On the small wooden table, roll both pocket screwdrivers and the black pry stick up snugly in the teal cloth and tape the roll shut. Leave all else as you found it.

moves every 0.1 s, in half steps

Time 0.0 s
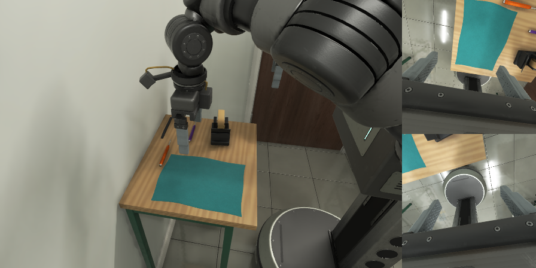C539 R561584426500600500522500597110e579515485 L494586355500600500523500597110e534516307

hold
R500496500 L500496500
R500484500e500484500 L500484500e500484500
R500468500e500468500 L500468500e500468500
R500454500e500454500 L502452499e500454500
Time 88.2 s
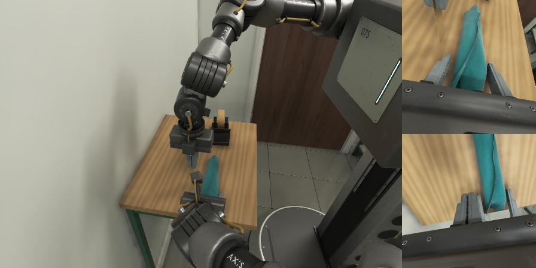C539 R494626367500600500598500480001e525528414 L506643356517557580598500479063e533572259

hold
L500498500500500500497
hold
L500498500500500500497
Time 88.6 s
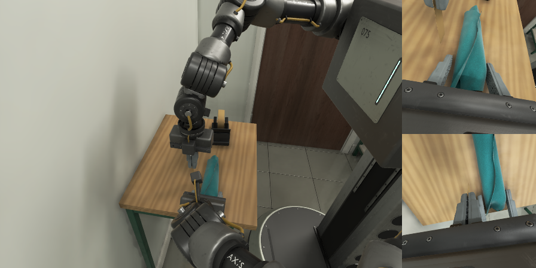C539 R494626367500600500598500480001e525528414 L506643356517557580598500479060e533572258

hold
hold
L500500500500500500497
hold
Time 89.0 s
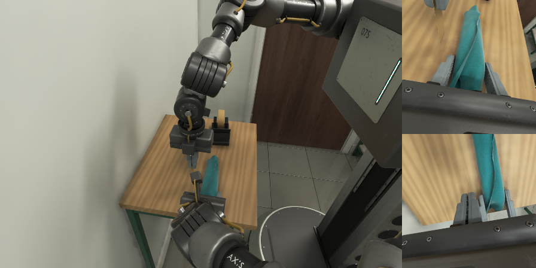C539 R494626367500600500598500480001e525528414 L506643356517557580598500479054e533572258

L500500500500500500497
hold
L501500502500500500497
hold
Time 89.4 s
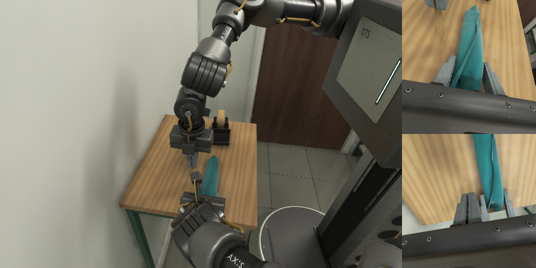C539 R494626367500600500598500480001e525528414 L506643356517557580598500479048e533572259

L500500500500500500497
hold
L502500499500500500497
hold
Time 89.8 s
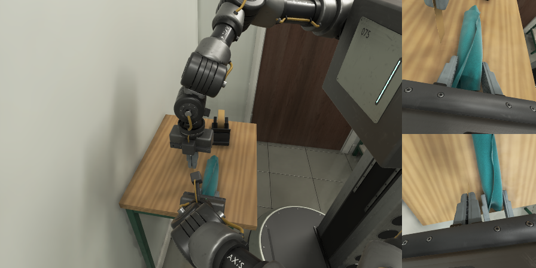C539 R494626367500600500598500480001e525528414 L506643356517557580598500479042e533572258

L500500500500500500497
hold
L500500500500500500497
hold
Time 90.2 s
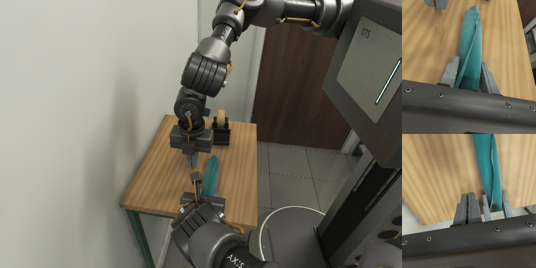C539 R494626367500600500598500480001e525528414 L506643356517557580598500479036e533572258

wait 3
R504500499
R516508497 L501500502500500500503
R532514493
R542514492
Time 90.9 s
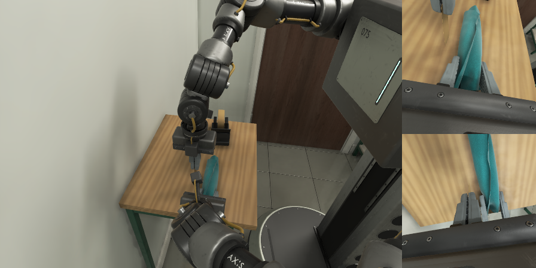C539 R497628367500600500598500480001e525529415 L506643356517557580598500479037e533572259

R544510493 L500498500
R542508494 L500498500500500500497
R542510492
R539514490499500498500 L500500500
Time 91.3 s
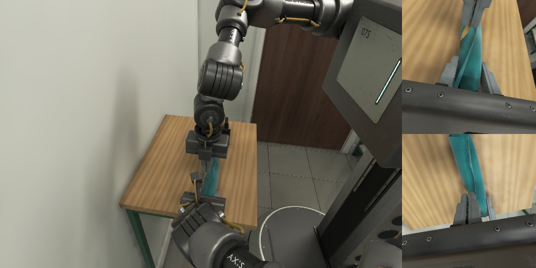C539 R506630365499600500598501480001e524529416 L506643356517557580598500479036e533572258

R537518491
R532524495
R526528495
R518530496
